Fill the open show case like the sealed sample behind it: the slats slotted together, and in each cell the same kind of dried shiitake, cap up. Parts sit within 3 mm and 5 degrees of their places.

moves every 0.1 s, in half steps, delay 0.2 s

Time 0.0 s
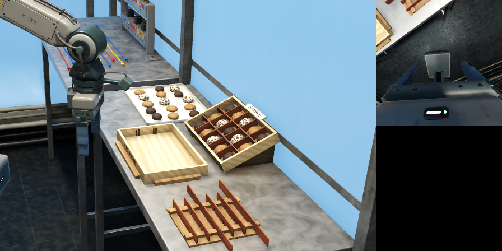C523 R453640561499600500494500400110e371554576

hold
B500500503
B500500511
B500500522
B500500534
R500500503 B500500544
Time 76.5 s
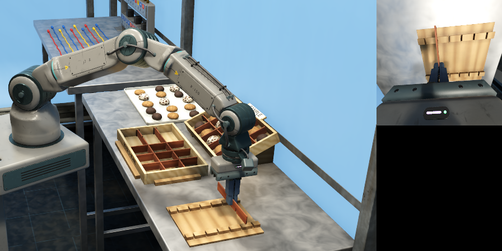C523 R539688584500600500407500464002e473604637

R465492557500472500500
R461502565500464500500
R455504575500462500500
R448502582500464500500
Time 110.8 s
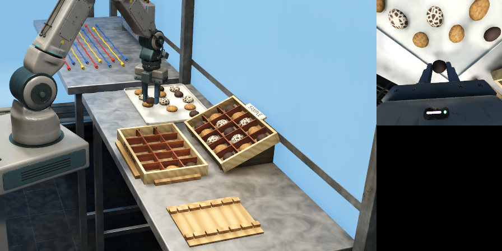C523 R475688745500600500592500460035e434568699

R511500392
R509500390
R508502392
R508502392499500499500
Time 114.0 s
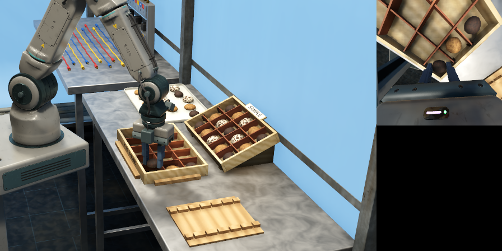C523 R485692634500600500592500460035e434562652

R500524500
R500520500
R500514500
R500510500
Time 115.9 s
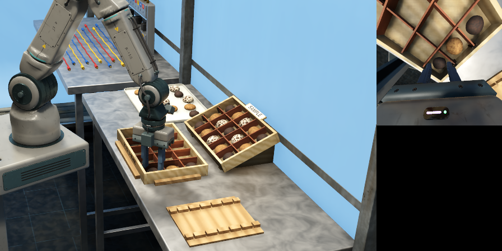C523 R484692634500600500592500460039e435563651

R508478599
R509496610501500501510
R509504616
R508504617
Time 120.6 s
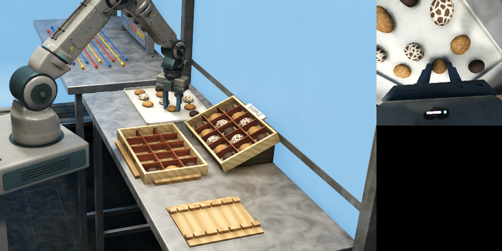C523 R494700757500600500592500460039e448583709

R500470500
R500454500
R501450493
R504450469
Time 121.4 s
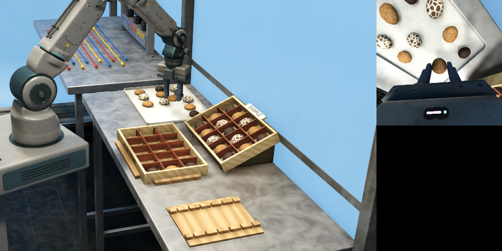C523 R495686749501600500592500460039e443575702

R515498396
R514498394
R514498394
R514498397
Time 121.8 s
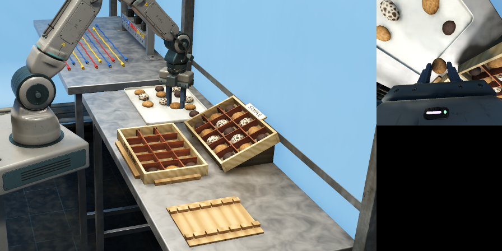C523 R498685727500600500592500460039e442569691

R515498396
R515498396
R512498396
R512498396
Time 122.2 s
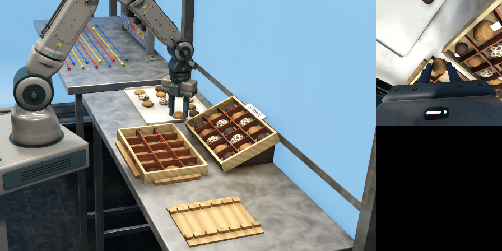C523 R501684705500600501592500460039e441566681

R512498396
R514498394497498500500
R515498396
R515508399
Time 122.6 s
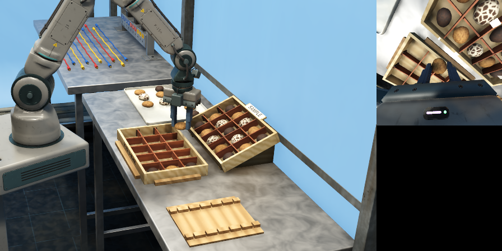C523 R504684683500600501592500460039e441565671

R513518404e516510452
R509528427e522514461
R506532454e521514476
R502522480e515510492
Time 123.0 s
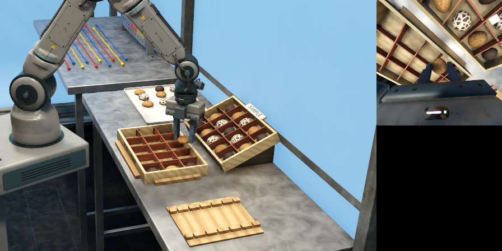C523 R507686662500600500592500461039e443566662

R503508494500500500500
hold
R499500501
hold
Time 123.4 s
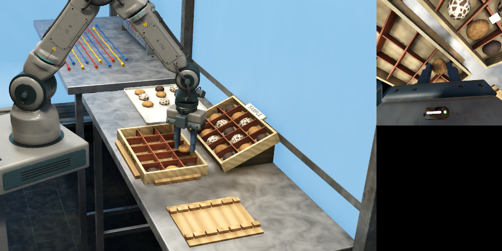C523 R507690658500600500592500461039e446568659

hold
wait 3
R500502500
R501506499
R501510499
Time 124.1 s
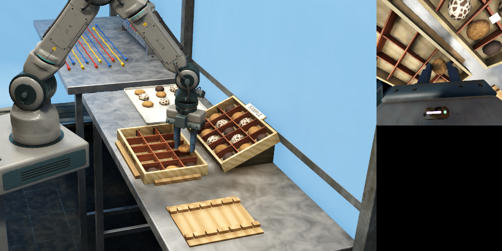C523 R507690659500600500592500461039e446568659

R501510499
R500510500
R500510500
R500512500
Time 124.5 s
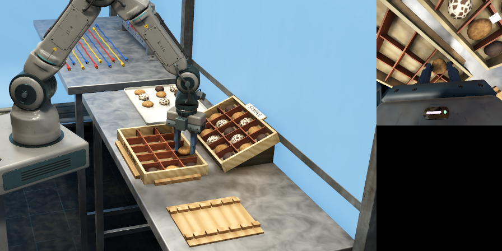C523 R507692658500600500592500461039e447569659

R500512500
R500510500
R500510500
R500510500
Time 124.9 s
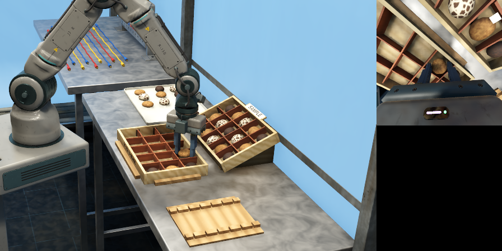C523 R507695658500600500592500461039e449570659

R500510500
R500510500
R500510500
R500510500
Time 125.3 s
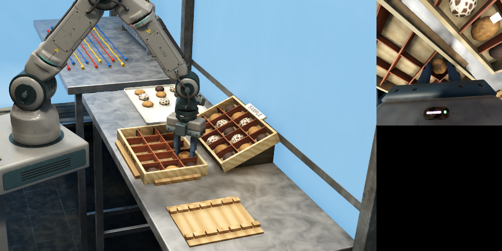C523 R507697658500600500592500461039e450571659

R500510500
R499508499
hold
R500500500
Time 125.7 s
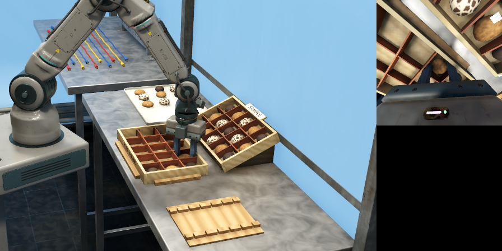C523 R507699658500600500592500461039e451572659

hold
hold
R500500500500500500504
hold
hold
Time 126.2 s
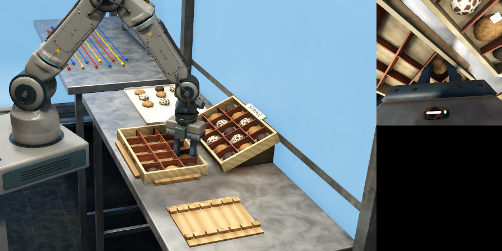C523 R507699658500600500592500461039e451572659

hold
hold
hold
R500484500
R500464500
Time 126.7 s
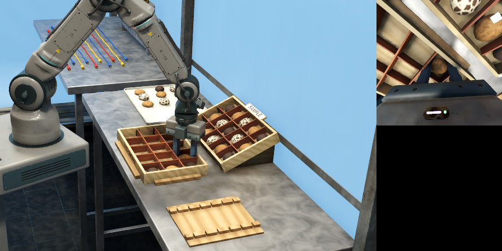C523 R507699658500600500592500461043e451572659

R499446501
R497440506
R493444532
R488456564
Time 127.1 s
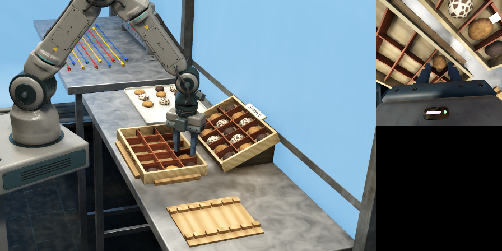C523 R507691658500600500592500461043e447569659

R483478592
R482496602500500500505
R481504606
R481504609
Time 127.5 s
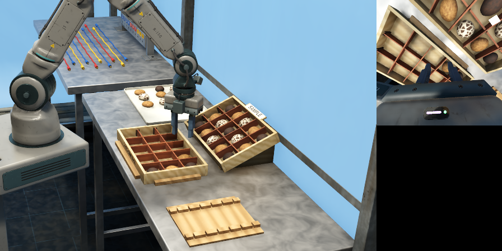C523 R504684673500600500592500461044e441565664

R479504607
R481504606
R481504606
R481504606
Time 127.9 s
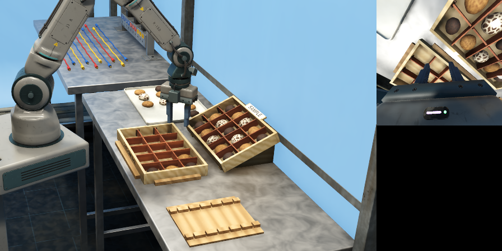C523 R500684695500600499592500461048e440564673

R481504606
R479504607
R479504607
R481504606503502500500
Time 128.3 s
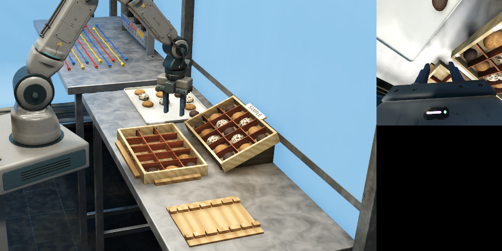C523 R496685717500600499592500461048e440566683

R481504606
R481504606
R481504606
R481504606
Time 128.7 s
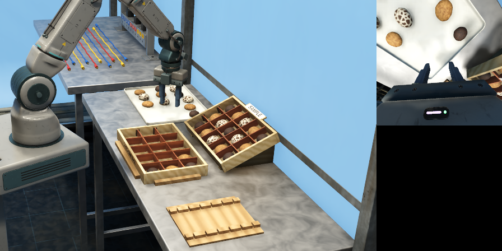C523 R492686740500600500592500460048e441570694

R481506606
R482510602
R485514580
R489518557
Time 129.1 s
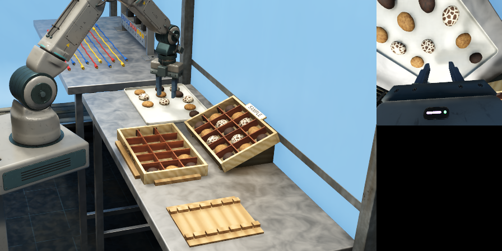C523 R487687762500600500592500460048e442576706

R495512530
hold
hold
hold
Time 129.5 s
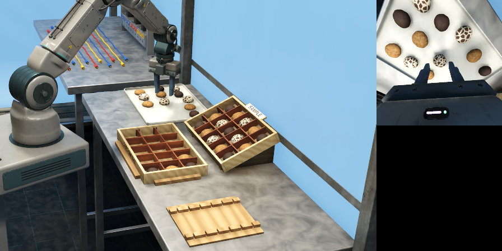C523 R485690773500600500592500460048e442581714

hold
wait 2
R501516499
R503532497
R501540499
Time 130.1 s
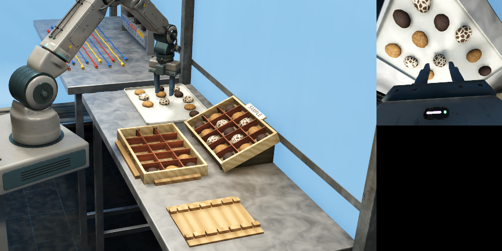C523 R486690772500600500592500460048e442581714

R501536501
R500528500
R500516500
R500506500
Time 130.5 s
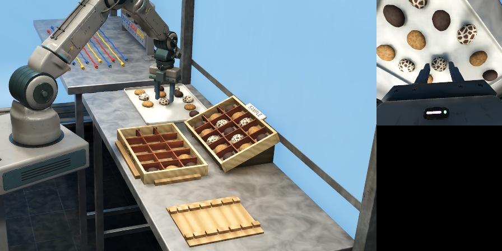C523 R486697772500600500592500460048e444585716

hold
R500500500500500500497
R500500500500500500496
R500500500500500500497
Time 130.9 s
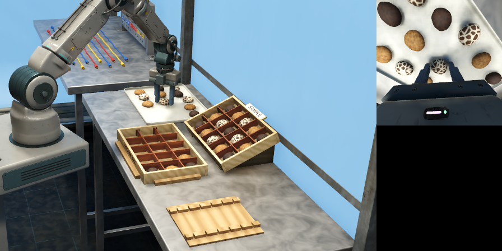C523 R486700772500600500592500460048e445586717

hold
R501500499500500500497
hold
hold
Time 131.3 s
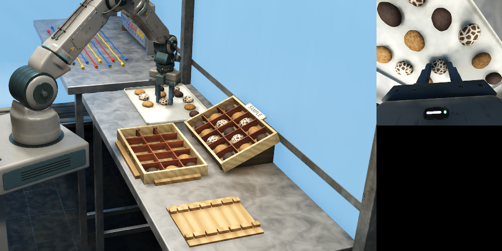C523 R486700772500600500592500460042e445586717

R500500500500500500497
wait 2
R500486500
R500470500
R499454499
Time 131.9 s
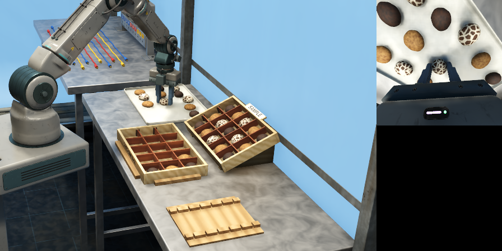C523 R486700772500600500592500460038e445586717

R500448494
R501450466
R503458433
R506474406
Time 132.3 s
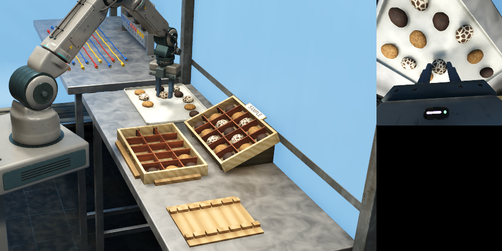C523 R486691772500600500592500460038e443582714

R507490393
R508500389
R506502388
R506502388
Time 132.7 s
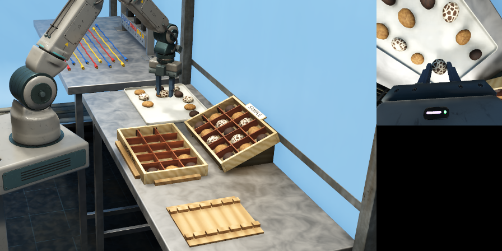C523 R487686754500600501592500460038e440573702

R506502388
R508500389
R506500388
R506500388
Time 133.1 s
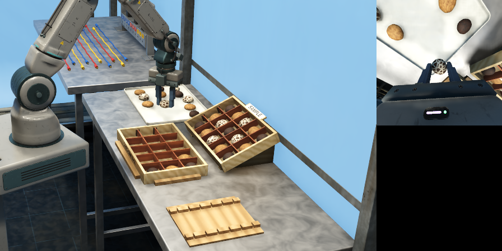C523 R488686731500600501592500460038e438567690

R508500389
R508502389497500500500
R506502388
R506500388
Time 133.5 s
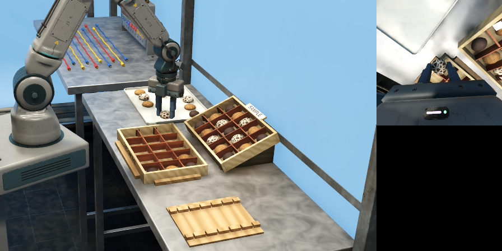C523 R490686707500600501592500460038e436563679

R506500388
R506502388
R506502388
R506504388
